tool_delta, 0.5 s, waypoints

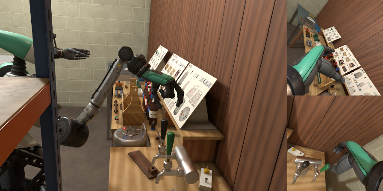R 104 269 745, 28 95 -10, 92 -30 -25, 50, tips 15 14 124, 24 79 125, 7 79 126, -10 40 66, -22 39 60. L -357 217 1456, 99 8 -8, -7 -2 -100, 96, tips 15 12 123, 21 -106 124, 4 -106 125, -13 -107 122, -28 -104 102. Base. Camera 1494, 2 31 95, 100 -6 0

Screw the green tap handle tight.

R503498498496500498501t500500500i500500500m500500500r500500499l500500500 L500500500500500500500 B500500500
